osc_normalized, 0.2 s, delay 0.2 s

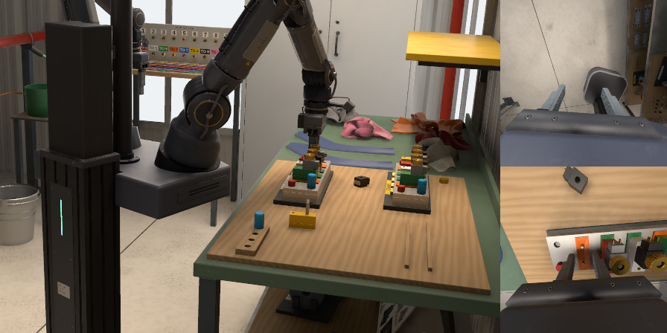R 344 -337 81, 0 0 -100, -90 -43 0, 34. L 336 359 168, 0 0 -100, 18 -98 0, 70. Base. Camera -1226 -1316 562, 77 58 -27, 61 -79 4

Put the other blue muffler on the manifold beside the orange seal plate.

[0.000, 0.003, 0.187, 0.000, 0.000, 0.000, 0.38, 0.000, 0.000, 0.000, 0.000, 0.000, 0.000, -0.27, 0.000, 0.000, 0.000]
